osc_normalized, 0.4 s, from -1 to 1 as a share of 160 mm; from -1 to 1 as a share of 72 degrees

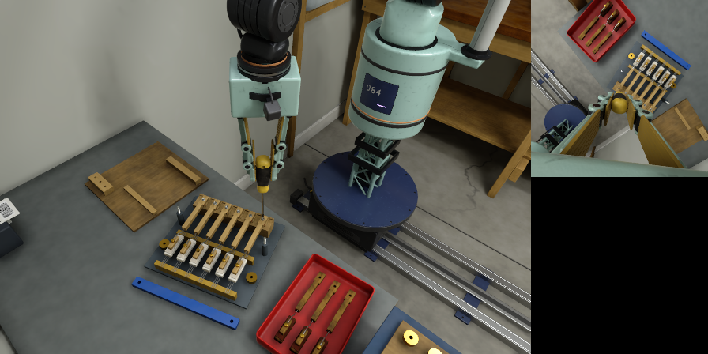R 785 48 234, 0 0 -100, 70 -71 0, 31. Base. Camera 1207 422 785, -53 -46 -72, -66 75 1

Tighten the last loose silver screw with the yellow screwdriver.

[-0.001, 0.003, 0.004, 0.000, 0.000, 0.499, 0.75, 0.000, 0.000, 0.000]
